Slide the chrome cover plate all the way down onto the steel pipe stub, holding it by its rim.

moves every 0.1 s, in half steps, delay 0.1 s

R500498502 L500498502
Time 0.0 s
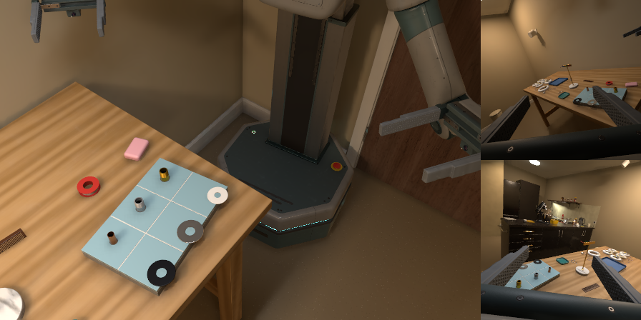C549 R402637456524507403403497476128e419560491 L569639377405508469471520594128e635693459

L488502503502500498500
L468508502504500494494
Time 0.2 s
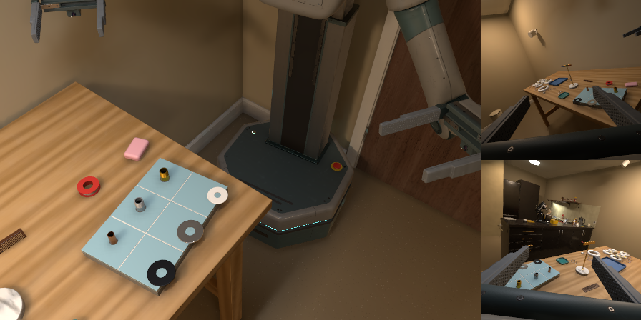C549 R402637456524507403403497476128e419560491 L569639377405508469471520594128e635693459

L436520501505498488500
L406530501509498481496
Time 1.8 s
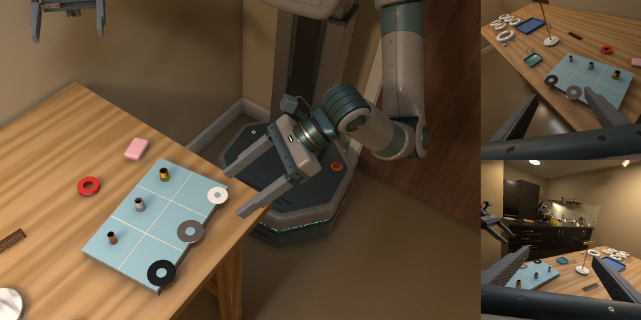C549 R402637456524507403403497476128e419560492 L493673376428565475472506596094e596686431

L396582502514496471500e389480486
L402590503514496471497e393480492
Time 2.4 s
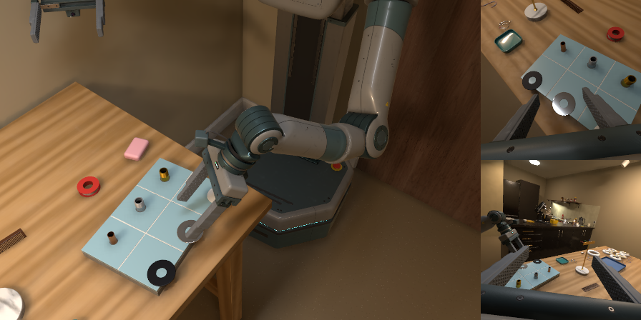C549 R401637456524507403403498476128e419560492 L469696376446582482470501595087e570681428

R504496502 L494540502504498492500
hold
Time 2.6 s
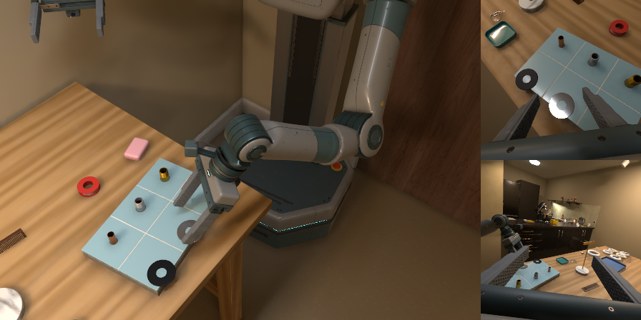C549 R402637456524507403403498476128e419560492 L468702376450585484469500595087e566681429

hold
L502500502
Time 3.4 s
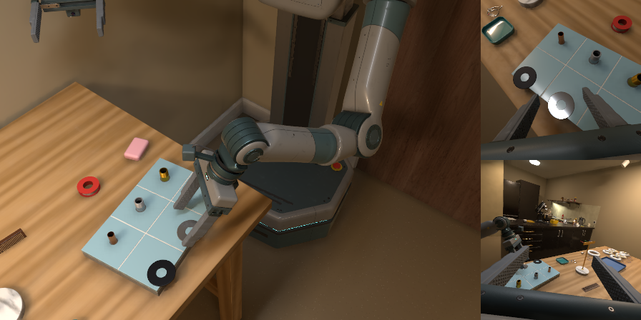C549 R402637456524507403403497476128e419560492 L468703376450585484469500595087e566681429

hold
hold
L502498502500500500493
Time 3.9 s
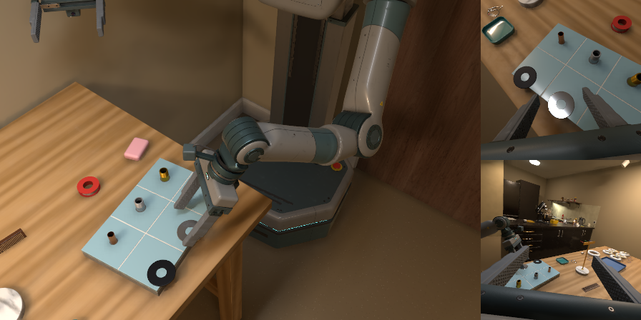C549 R402637456524507403403497476128e419560492 L468703376450585484469500595080e566681429

L506508498
L506508500500500500494
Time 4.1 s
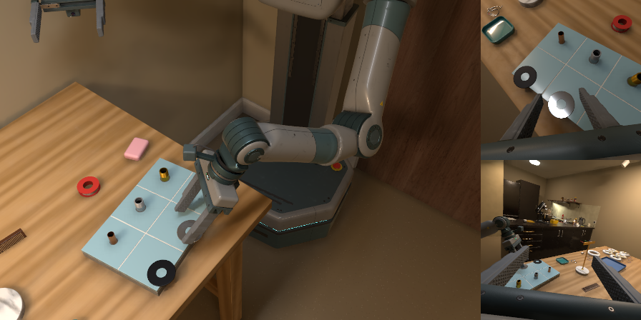C549 R402637456524507403403497476128e419560492 L468703376450585484469500595074e567681429

L504508500
L504508500
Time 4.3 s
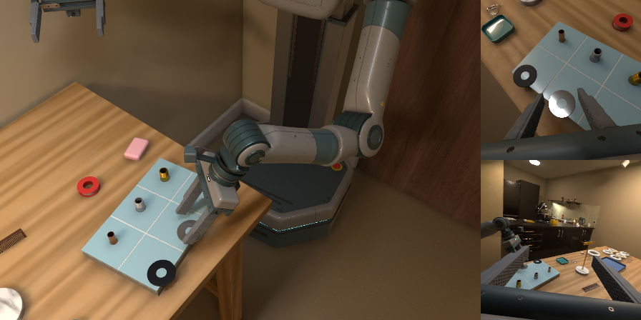C549 R402637456524507403403497476128e419560492 L469704376450585484469500595068e567682429

L504510500
L504510500
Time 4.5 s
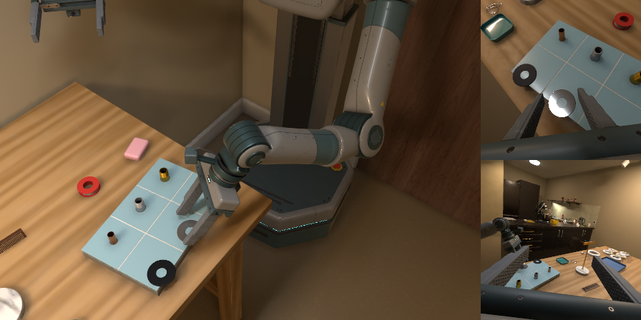C549 R402637456524507403403497476128e419560492 L469705376451585484469500595068e568682430

L502510502
L500510502
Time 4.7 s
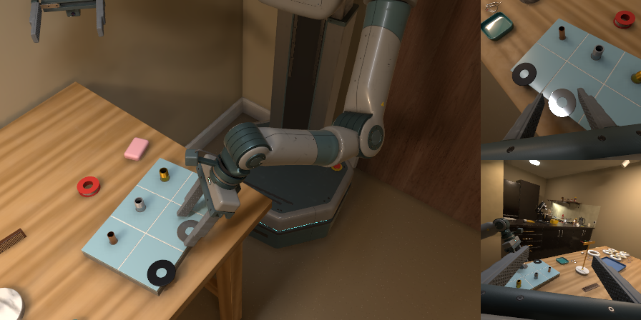C549 R402637456524507403403497476128e419560492 L469706376451585484469500595068e568682430

L500512502
L500510502
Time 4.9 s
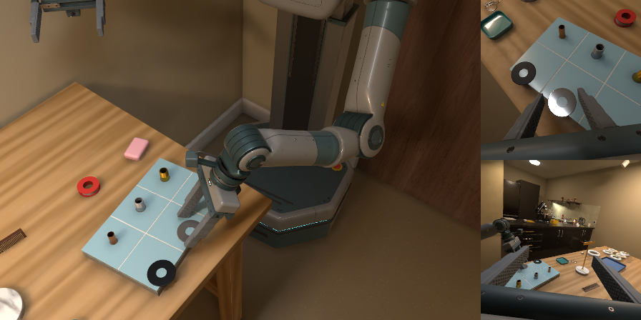C549 R402637456524507403403497476128e419560492 L469708376451585484469500595068e568683430

L502506502
hold
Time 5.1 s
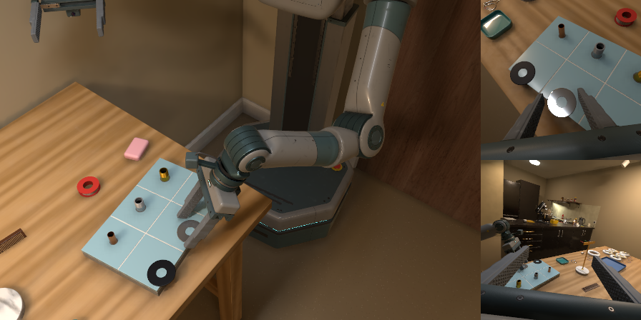C549 R402637456524507403403497476128e419560492 L469708376450585484469500595068e568683430

L502498500
hold
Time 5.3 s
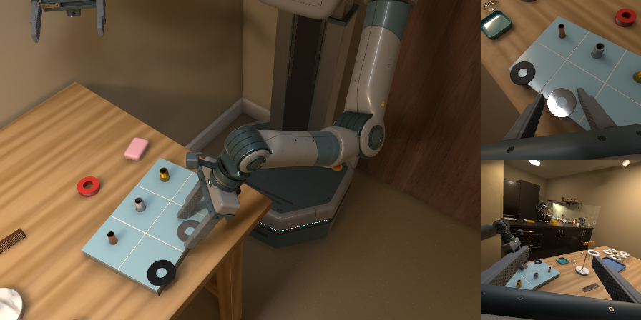C549 R402637456524507403403497476128e419560492 L469708376450585484469500595068e568683430

hold
L502498502
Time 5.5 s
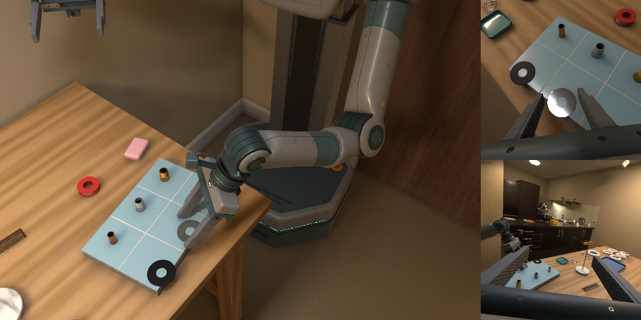C549 R402637456524507403403497476128e419560492 L469708375450585484469500595068e568683430

hold
hold
L502498502500500500487
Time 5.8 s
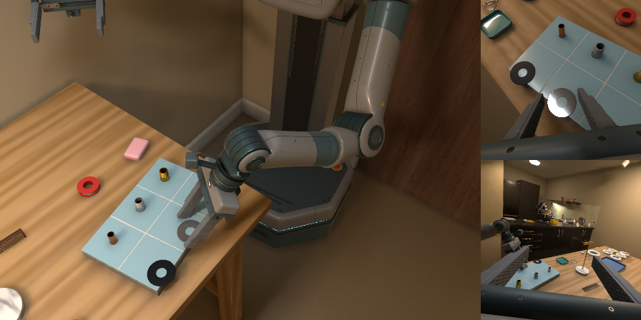C549 R402637456524507403403497476128e419560492 L469708376450585484469500595068e568683430

hold
hold
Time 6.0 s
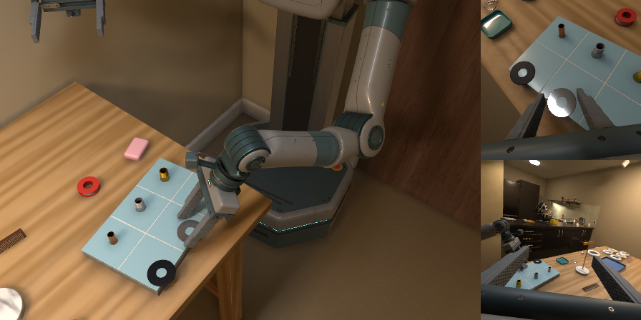C549 R402637456524507403403497476128e419560492 L469708376451585484469500595058e568683430

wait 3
L500484502500502500490
L496468504500504500500
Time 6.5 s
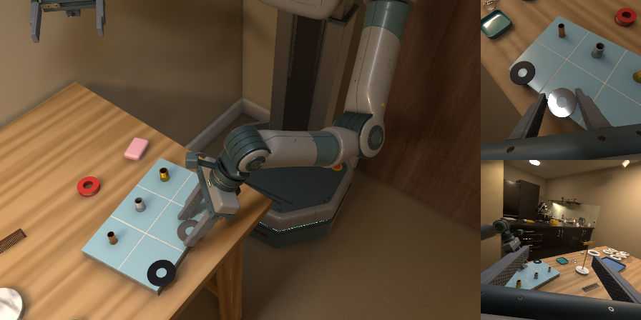C549 R402637456524507403403497476128e419560492 L469708376451585484469500595059e568683430

L481444511500506502500
L463430520500510502500
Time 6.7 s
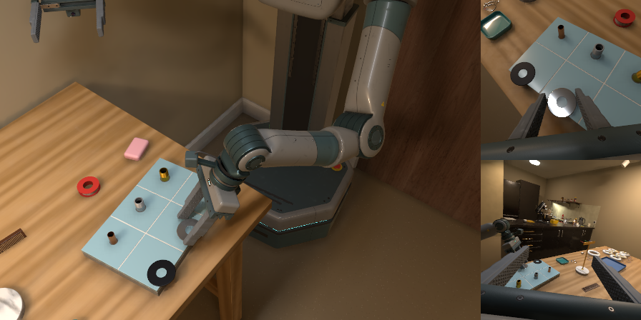C549 R402637456524507403403497476128e419560492 L469706376450585484470500595058e568682429

L438428533500512500500
L418438542500514500500e423460492
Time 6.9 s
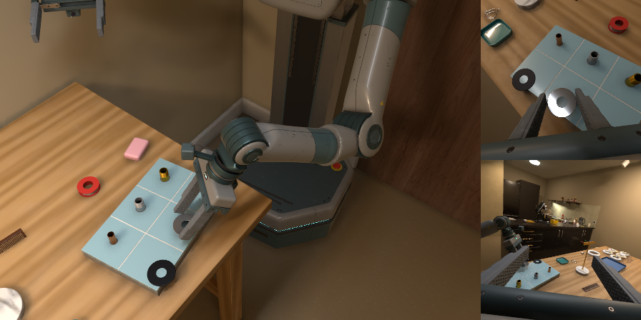C549 R402637456524507403403497476128e419560492 L466701377450585485472500596058e565680428

L403460551500514500500e412466505
L399480554500514500500e415472515
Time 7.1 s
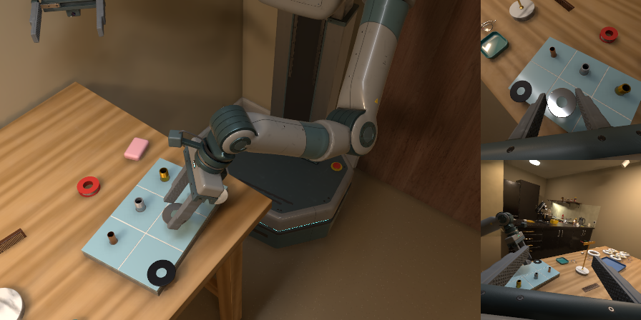C549 R402637456524507403403497476128e419560492 L459695380449585488476500597058e560676426

L405502551498512500500e425480520
L418518544498510502500e437488521
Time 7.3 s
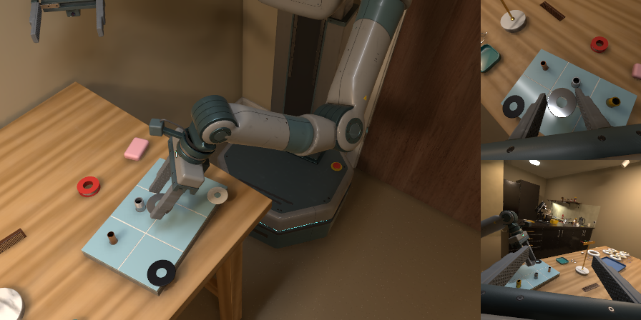C549 R402637456524507403403498476128e419560492 L448693386449585490481500598058e549672428

L444530531498508502500
L469530518500506502500
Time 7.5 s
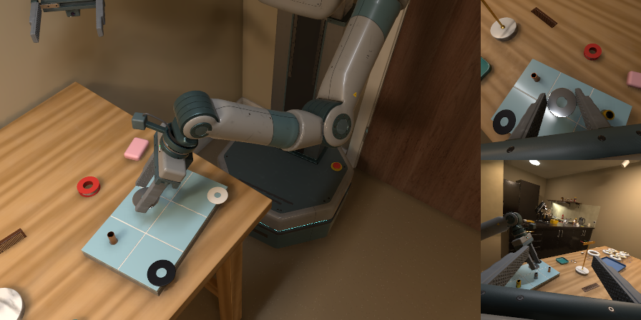C549 R401637456524507403403498476128e419560492 L441695389449585492484500599058e545672430

L488522509
hold
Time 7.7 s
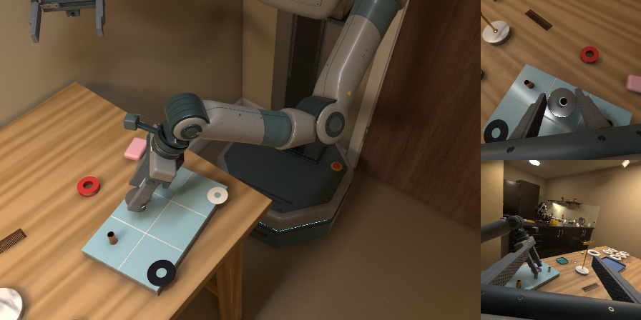C549 R401637456524507403403498476128e419560492 L438698391448585492486500599058e544673431

hold
hold
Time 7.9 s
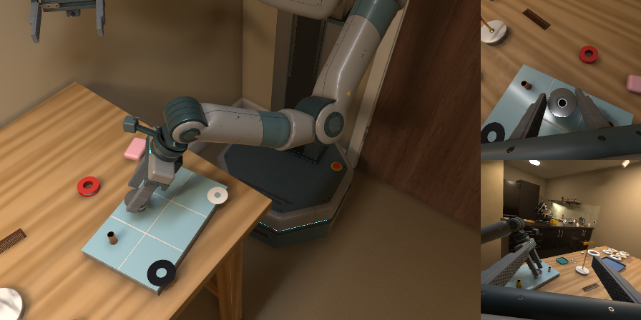C549 R402637456524507403403497476128e419560492 L438699391448585493486500599058e544673431

hold
L504500502
L504502502
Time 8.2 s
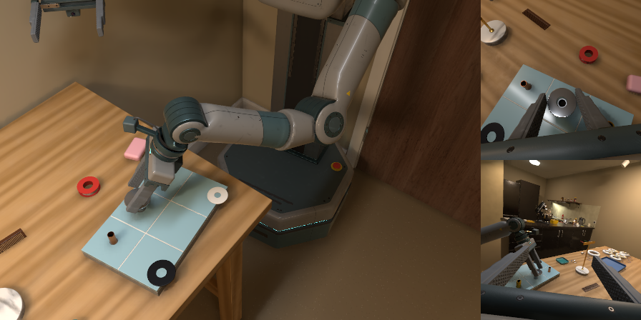C549 R402637456524507403403498476128e419560492 L438699391448585493486500599058e544673431

L504504502
L504506502
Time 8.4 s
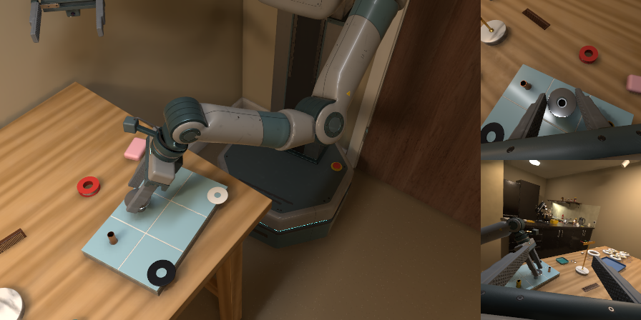C549 R402637456524507403403498476128e419560492 L438699391448585493486500599058e544673431

L504508502
L502508502
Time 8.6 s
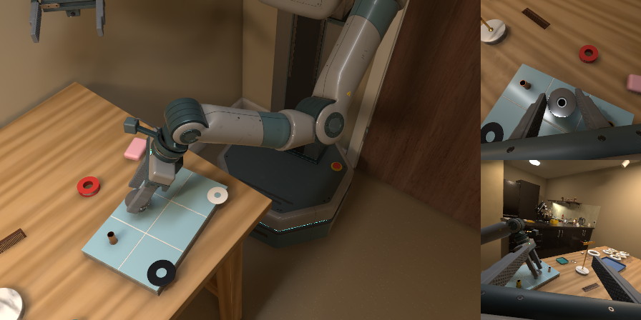C549 R402637456524507403403498476128e419560492 L438700391448585493486500599058e544673432

L502504500
hold
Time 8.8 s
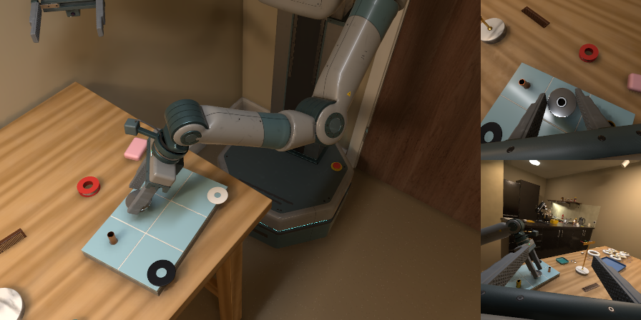C549 R402637456524507403403498476128e419560492 L438701391448585493486500599058e545674432

hold
hold
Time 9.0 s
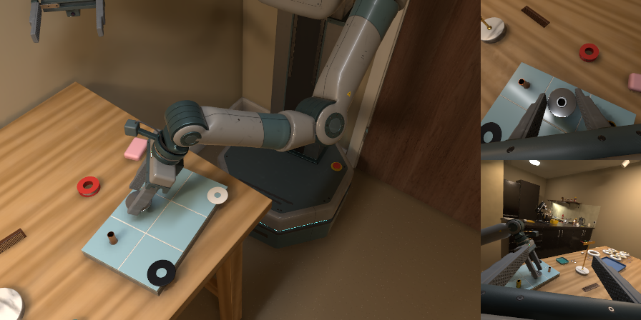C549 R402637456524507403403498476128e419560492 L438701391448585493486500599058e545674432

L504500502
L504506502
L502514502
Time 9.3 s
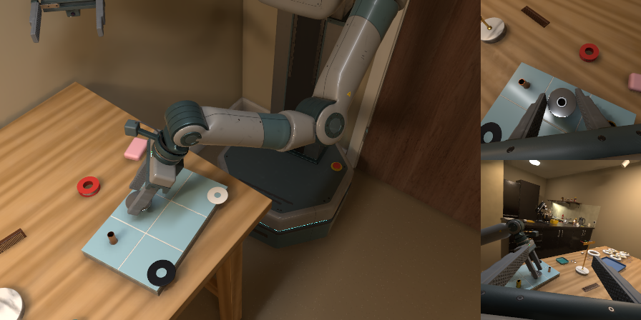C549 R402637456524507403403498476128e419560492 L438701391448585493486500599058e545674432

L502522500
L502526500
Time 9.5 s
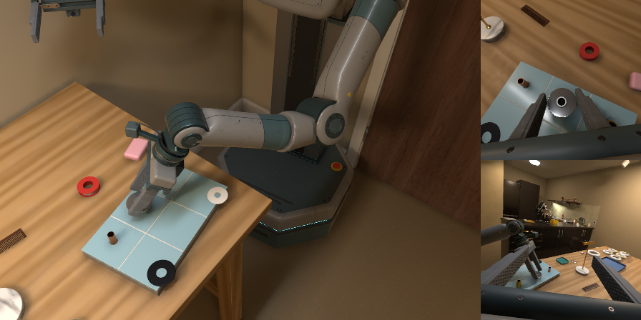C549 R402637456524507403403497476128e419560492 L438703391448585493486500599058e545675432

L504526502
L504520502
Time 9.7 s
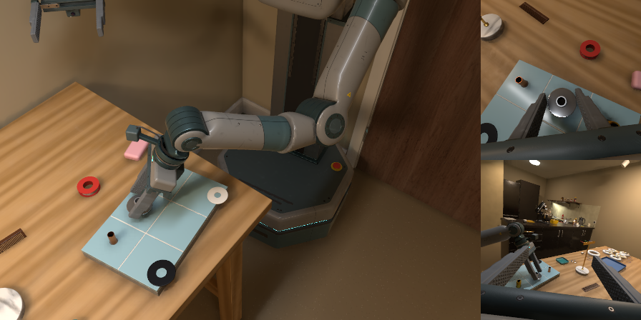C549 R402637456524507403403498476128e419560492 L438705391448585493486500599058e545675432

L502514502
hold
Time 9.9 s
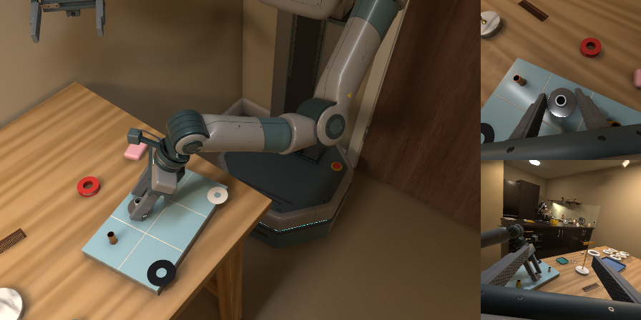C549 R402637456524507403403498476128e419560492 L438707391448585493486500599058e546676433

hold
hold
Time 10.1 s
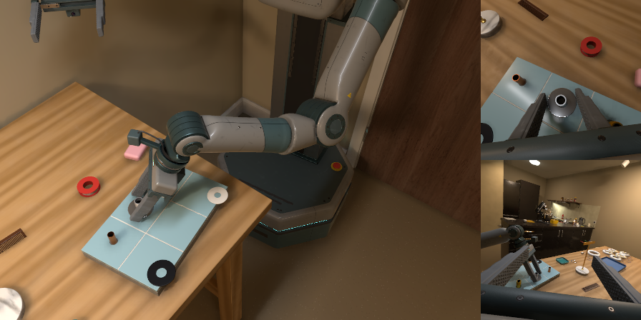C549 R402637456524507403403497476128e419560492 L438708391448585493486500599058e546676433

L502498502500500500524
hold
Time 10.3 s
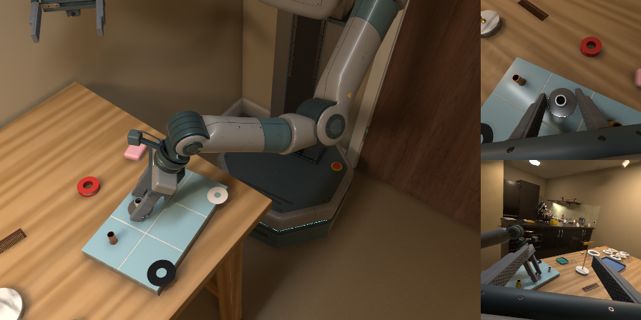C549 R402637456524507403403497476128e419560492 L438708391448585493486500599059e546676433

L502500502
hold
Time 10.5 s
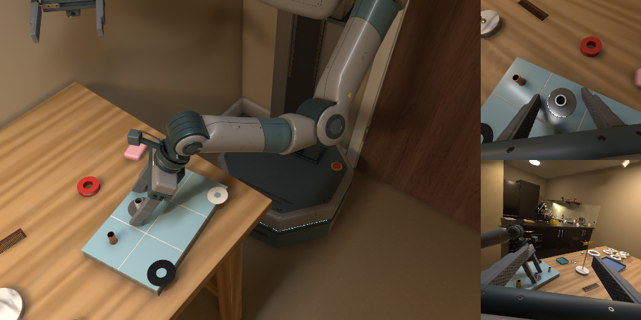C549 R402637456524507403403497476128e419560492 L438708391448585493486500599082e546676433

L502490500500500500503
L504472500
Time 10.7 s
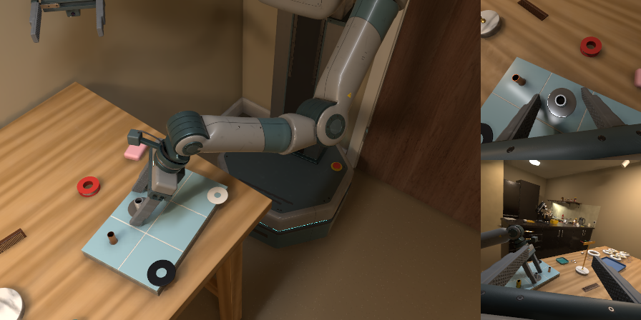C549 R402637456524507403403497476128e419560492 L438708391448585493486500599085e546676433

L508444502500500500507e491482488
L516412503e493474482
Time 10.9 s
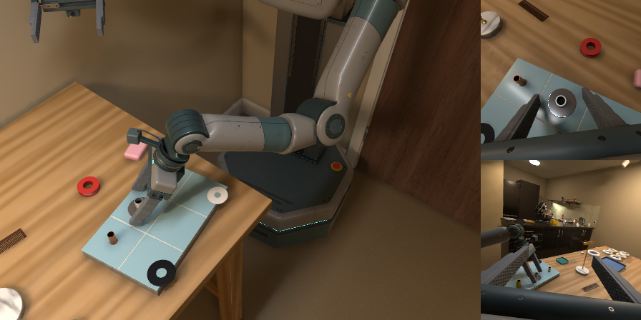C549 R401637456524507403403498476128e419560492 L438704391448585493486500599092e545675432

L528394504500500500507e499470476
L540386506e506468470
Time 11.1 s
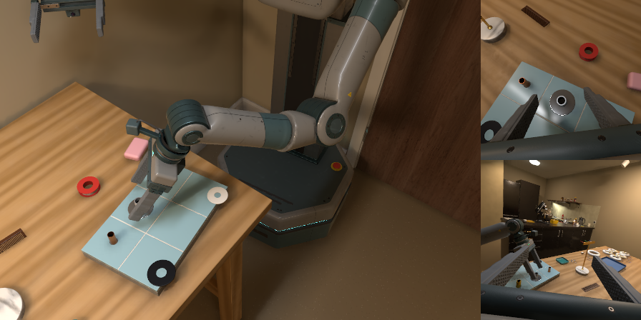C549 R401637456524507403403498476128e419560492 L440696391448585493486500599099e545673431

L548400505500500500503e512474471
L546424508
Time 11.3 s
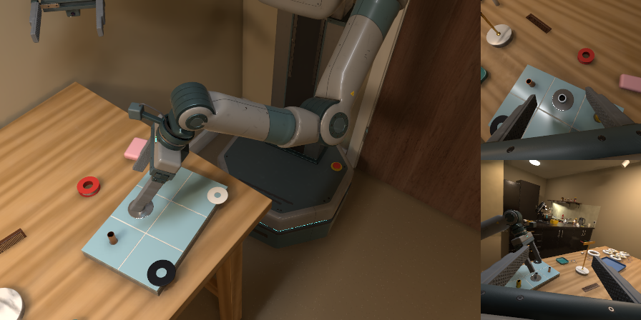C549 R402637456524507403403498476128e419560492 L443689392448585492486500599102e546672429

L536452504
L520476503
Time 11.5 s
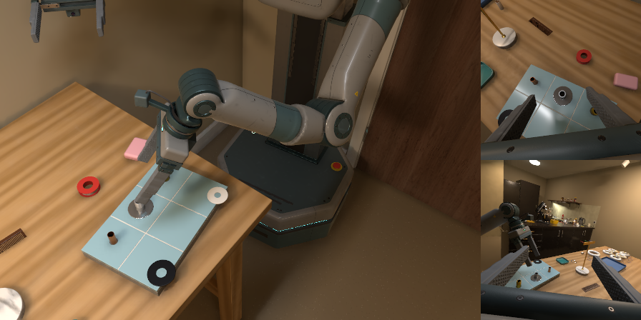C549 R402637456524507403403497476128e419560492 L447682392448585492486500599102e548670427

hold
hold
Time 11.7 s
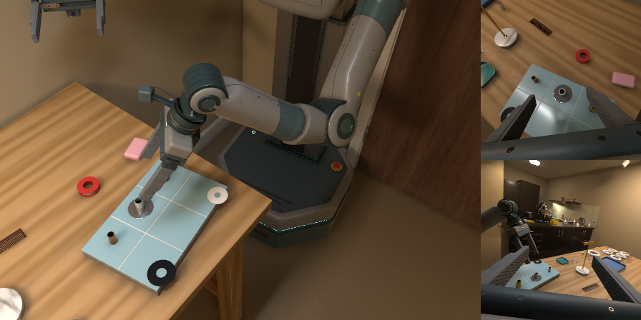C549 R402637456524507403403497476128e419560492 L448681392448585492486500599102e548670426

hold
L504498502
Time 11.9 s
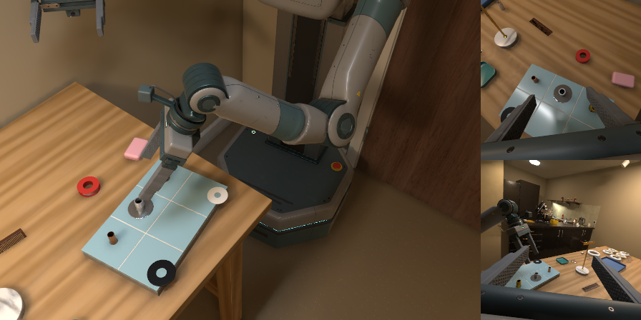C549 R402637456524507403403498476128e419560492 L448681392448585493486500599102e548670426

hold
hold
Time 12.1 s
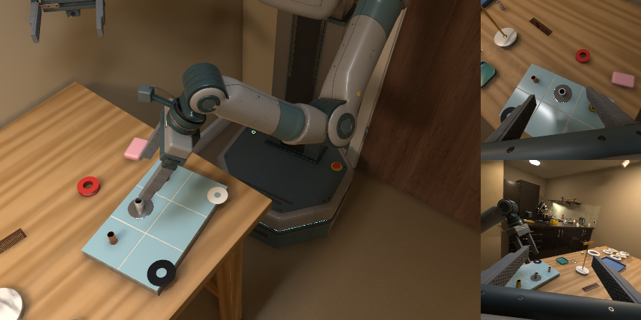C549 R402637456524507403403497476128e419560492 L448681392448585493486500599102e549670426

hold
hold
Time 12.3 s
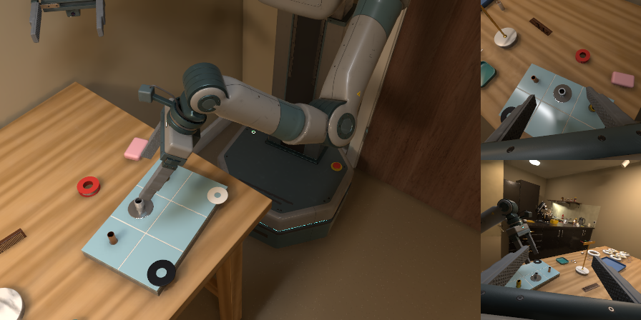C549 R402637456524507403403497476128e419560492 L448681392448585493486500599102e549670426

hold
hold
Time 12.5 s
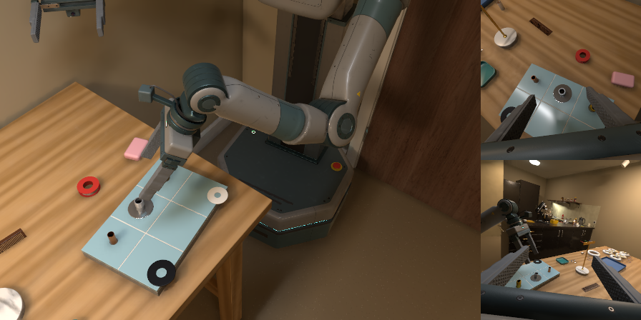C549 R402637456524507403403498476128e419560492 L448681392448585493486500599102e549670426

done
